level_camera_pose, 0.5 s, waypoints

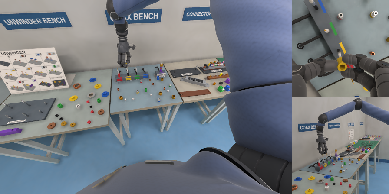R -157 431 690, -3 100 -9, -33 -9 -94, 5, tips 0 -16 158, 15 12 160, -15 12 160. Base. Camera 567, 0 77 64, 100 0 0
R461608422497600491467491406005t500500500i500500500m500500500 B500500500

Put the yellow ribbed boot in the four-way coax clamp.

R461617423497600491467491406000t500511494i500489494m500491495 B499500500
